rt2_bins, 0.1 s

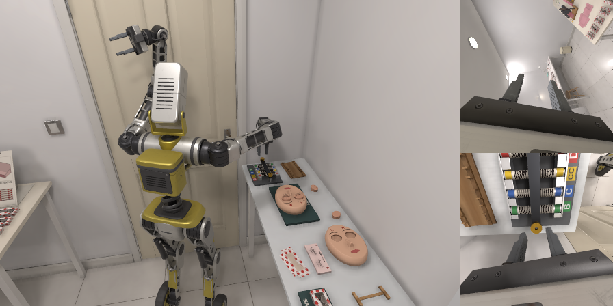R 542 -329 100, 1 0 -100, -58 81 0, 38. L 128 241 785, -81 57 -15, -6 -33 -94, 50. Base. Camera -905 -565 960, 82 26 -51, 28 -96 -3

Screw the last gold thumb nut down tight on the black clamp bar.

0 128 128 143 128 128 128 166 128 128 128 128 128 128 139 128 128 128
